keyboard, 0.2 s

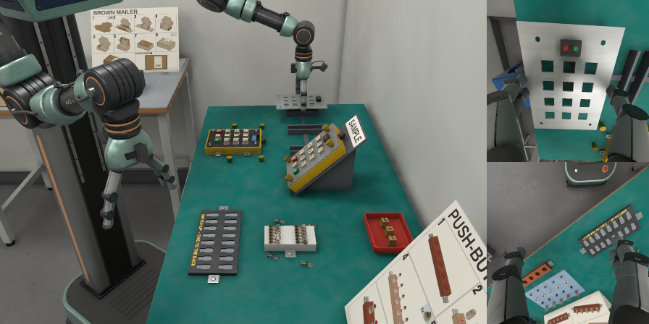R -218 476 629, 0 100 0, 61 0 80, 126, tips 0 -75 146, 12 74 147, -12 74 147. L 185 615 1374, 0 100 0, -5 0 -100, 119, tips 0 68 146, 12 -67 147, -12 -67 147. Base. Camera 679, -2 54 84, 100 4 0

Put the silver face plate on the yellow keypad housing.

L> a23 r1 s19 x15
